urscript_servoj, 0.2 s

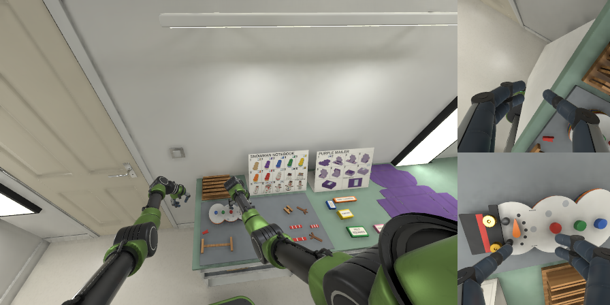R joints -8 24 56 -31 -90 -71, 592 -184 925, 1 14 -99, 13 98 14, 64, tips 0 -41 140, 12 40 141, -12 40 141. L joints 1 39 34 42 -67 90, 682 158 948, 0 0 -100, 27 -96 0, 28, tips 0 23 145, 12 -22 147, -12 -22 146. Torso joints 838. Base. Camera 117 -18 1849, 72 -16 -68, -21 -98 0
servoj([-0.1453, 0.4268, 0.9694, -0.5361, -1.5665, -1.2458]) # right
rq_move(125) # right
set_thumb([0.000, -0.041, 0.140]) # right
set_index([0.012, 0.040, 0.141]) # right
set_middle([-0.012, 0.040, 0.141]) # right
servoj([0.0089, 0.6727, 0.6013, 0.7386, -1.1727, 1.5750]) # left
rq_move(199) # left
set_thumb([0.000, 0.023, 0.145]) # left
set_index([0.012, -0.022, 0.147]) # left
set_middle([-0.012, -0.022, 0.146]) # left
set_torso([0.838])
set_base([0.000, 0.000, 0.0000])

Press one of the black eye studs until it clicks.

servoj([-0.1449, 0.4341, 0.9229, -0.5368, -1.5322, -1.2252]) # right
rq_move(127) # right
rq_move(198) # left
set_index([0.012, -0.021, 0.147]) # left
set_middle([-0.012, -0.022, 0.147]) # left
set_base([0.000, 0.000, -0.0002])
